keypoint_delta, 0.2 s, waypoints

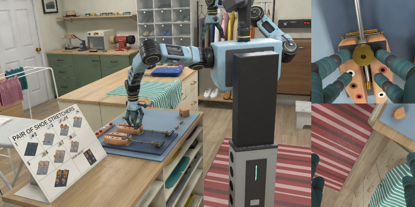R 345 230 2012, 0 100 0, -100 0 -9, 112, tips 19 -66 131, 19 66 131, -19 66 131, -19 -66 131. L -148 642 1647, 0 100 1, -52 1 -85, 32, tips 19 24 131, 19 -24 132, -19 -24 131, -19 23 131. Base. Camera 1605, -2 31 95, 100 5 0

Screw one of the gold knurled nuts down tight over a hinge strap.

R500500500500500500500500500 L497499490529501500471501495t500495499i500508498m500506499r500494499 B500500500
